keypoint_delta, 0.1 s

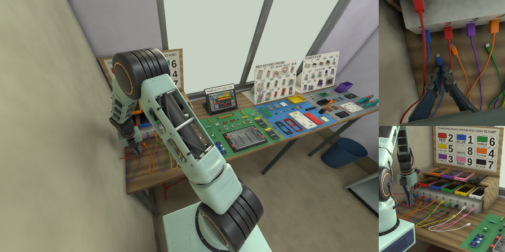R -298 685 431, -4 100 7, 90 0 45, 5. Base. Camera 707, 0 74 68, 100 0 0

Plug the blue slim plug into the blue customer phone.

R500500499490500494511500505
